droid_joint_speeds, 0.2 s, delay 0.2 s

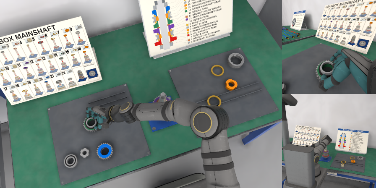R joints 19 68 52 92 45 2 -53, 530 312 20, -21 65 -73, 95 30 0, 33, tips 13 8 92, 13 70 92, 5 36 62. Torso joints 508. Base. Camera 151 165 983, 41 -9 -91, -31 -95 -5

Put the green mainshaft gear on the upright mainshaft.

[0.00, 0.00, 0.00, 0.00, 0.00, 0.00, 0.00, 0.69, 0.000, 0.010, 0.000, 0.000, -0.010, 0.005, 0.000, 0.000, 0.000, 0.000, 0.000, 0.000, 0.00]
